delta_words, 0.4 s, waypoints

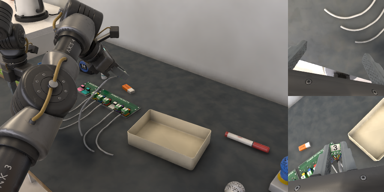R -72 422 770, 57 74 36, 43 11 -90, 19. L -396 513 790, 0 100 0, 84 0 -54, 110. Camera 619, -1 55 84, 100 2 0

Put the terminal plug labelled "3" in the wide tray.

R right 86 down 2 near 61 tipaway 1 cw 24 tipleft 9 close 19 L right 0
